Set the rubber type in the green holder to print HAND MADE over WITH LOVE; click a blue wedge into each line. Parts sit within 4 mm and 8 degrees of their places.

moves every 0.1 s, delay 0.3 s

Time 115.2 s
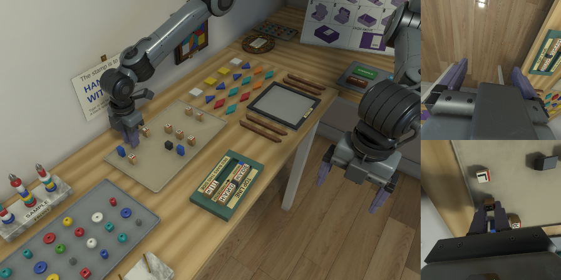C545 R438676422500600500581500442019e503582472 L566630342500600500421500561094e611581417

hold
R500496500
R500490499
R502481498500495500500
R507475496500489500500
R519477491500477500500
R530483484500465500500
R536491481500456500500
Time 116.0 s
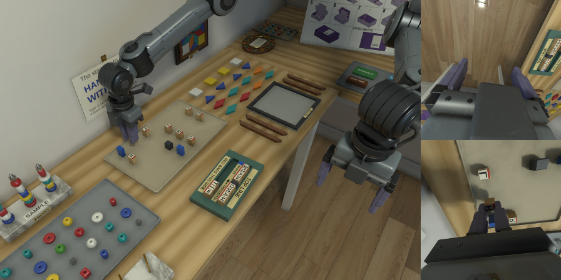C545 R439669421499600500584500446019e504582474 L566630342500600500421500561094e611581417

R538497480500451499500
R538500479500449499500
R538500479500448500500
R538500479500449500500
R538501479500449499500
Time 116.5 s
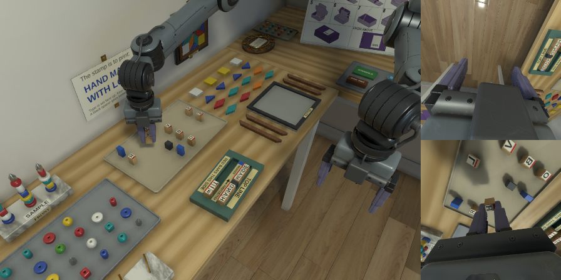C545 R454663413499600500600501509019e507582480 L566630342500600500421500561094e610581417

R538500479500448499500e485499492
R538500479500449499500
R539500479500449500500
R538500479500449500500
R538500480500449499500
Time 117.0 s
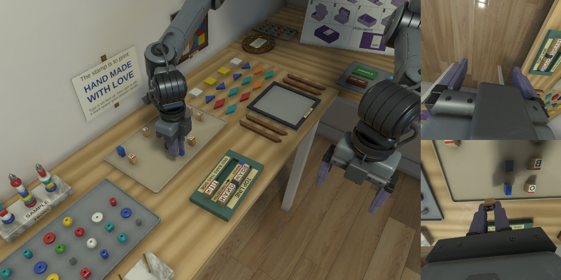C545 R475663402500600500547500588019e499581481 L566630342500600500421500561094e611581417

R538501479500450499500
R533502481500453500500e489495472
R527504485500458500500
R519506491500469499500
R510506495500481499500
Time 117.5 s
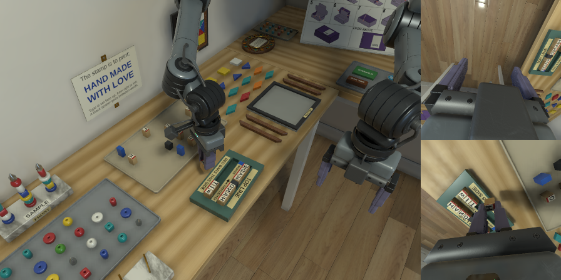C545 R498664389500600500445500583019e488579469 L566630342500600500421500561094e611581417

R504503498500492500500
R501501499500498500500
hold
hold
R500505500
